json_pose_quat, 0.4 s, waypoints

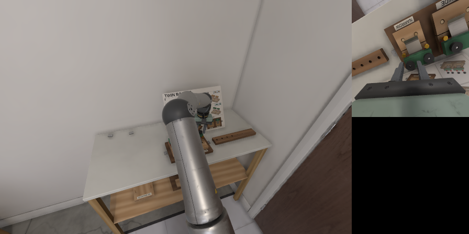R 596 -227 81, 0 0 -100, 33 94 0, 35. Base. Camera 16 123 677, 77 -25 -59, -31 -95 0
{"arm": {"position": [0.596, -0.227, 0.081], "rotation": [0.002, -0.166, -0.986, -0.001], "gripper": 0.035}, "base": [0.000, 0.000, 0.000]}

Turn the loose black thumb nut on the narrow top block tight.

{"arm": {"rotation": [0.002, 0.102, -0.995, 0.000]}}
